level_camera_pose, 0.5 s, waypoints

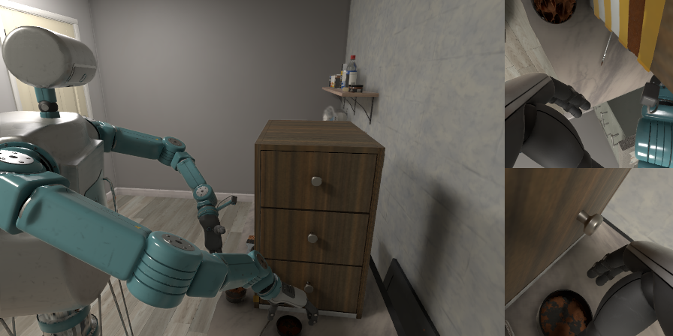R 104 622 629, 1 98 18, 100 -1 -5, 93, tips 15 -7 124, 21 101 125, 4 101 125. L -85 447 684, 32 -17 -93, 6 -98 20, 93, tips 15 7 124, 21 -101 125, 4 -101 125. Camera 667, 0 30 95, 100 0 0
R526655407501598518600499495093t500500500i500500500m500500500 L479612421532483407506402520093t500500500i500500500m500500500

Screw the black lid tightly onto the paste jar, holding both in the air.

R526662409502598518600499495093 Lt500501500
